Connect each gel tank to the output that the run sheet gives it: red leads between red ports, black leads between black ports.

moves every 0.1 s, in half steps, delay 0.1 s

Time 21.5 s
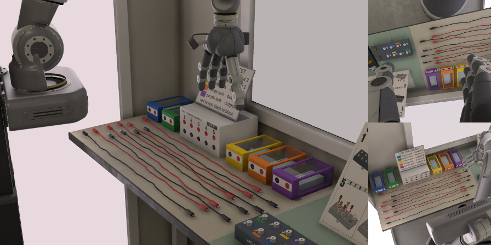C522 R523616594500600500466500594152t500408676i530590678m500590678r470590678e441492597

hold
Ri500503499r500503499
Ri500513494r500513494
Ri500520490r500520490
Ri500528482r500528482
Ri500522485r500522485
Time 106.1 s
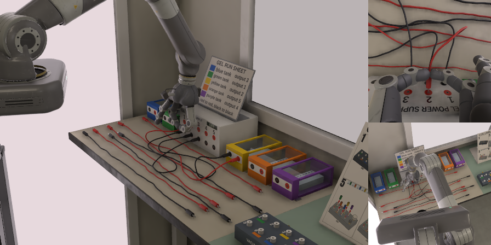C522 R491689709486599498442493581000t500488658i530601673m500510660r470602673e458544665

R503494505506498493500
hold
Rt500503498i500499500r500498501
Ri500498501r500497501
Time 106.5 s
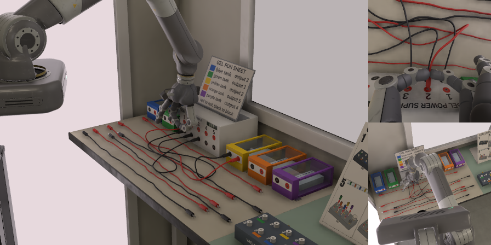C522 R492689709489599501440493580000t500488658i530602673m500510660r470603673e457542665

R502500500r500498501
Rt500504498i500498501m500494497r500498501
R505498503503498495500t500505497i500497501m500492496r500497501
R509498506509496490500t500506497i500496502m500491495r500496502
R511496507509496490500t500507496m500490494r500496502
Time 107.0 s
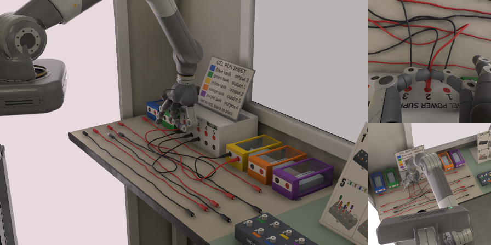C522 R492689710491600501440493580000t500488658i530599674m500510660r470599674e457542665

R511496507506498491500i500497501m500489494
R512498509i500498501r500498501
R514498511503498497500
R518496512
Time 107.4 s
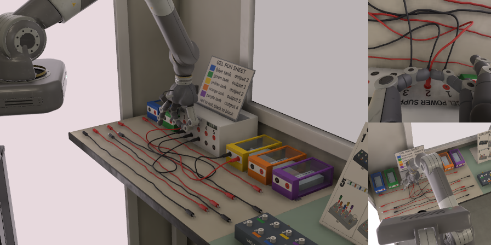C522 R493689710496600506438493578000t500488658i530595676m500510660r470596676e456540664

R520494513
R520496513
hold
R516494510
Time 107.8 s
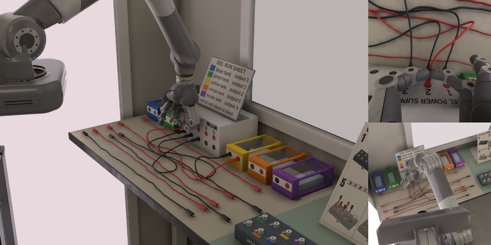C522 R494689711496600506438493578000t500488658i530595676m500510660r470595676e457541664

R512496509
R509496506
R505496503
R502496500
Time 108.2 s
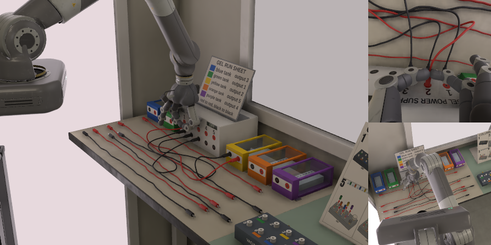C522 R494689711497600506438493578000t500488658i530595676m500510660r470595676e457540664

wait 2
R502498500i500501500
R500498500t500503497i500510495m500495496r500510495
Rt500496499i500520489m500503499r500520488
R498498500t500492500i500521487m500508500r500522486
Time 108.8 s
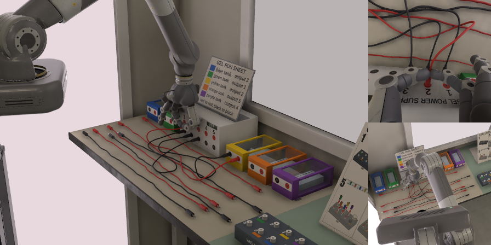C522 R494689711497600506438493578000t500488658i530597675m500510660r470597676e456540664

R497498497t500491500i500518488m500508501r500519487
Rt500492500i500512490m500506501r500512491
R497500497t500497500i500508493r500508494
R496496499
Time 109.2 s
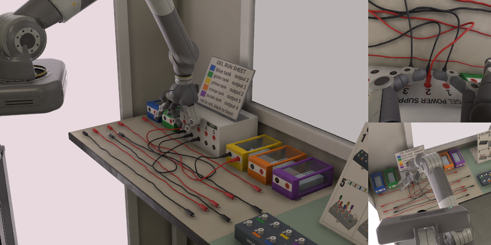C522 R494688711497600507438493578014t500480658i530620661m500517660r470621660e456539663

R498480501t500501500
R497464497500502500500
R493466478500508500500
R487476452498516500500
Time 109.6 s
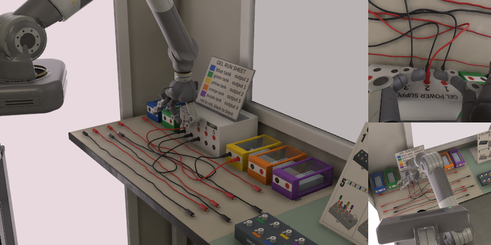C522 R493684710497600507438493578015t500480658i530624657m500518660r470624657e455536662

R484478420494532499500e473452485
R484478393492548498500e467446484
R490480376492560498500
R501484367490564498500
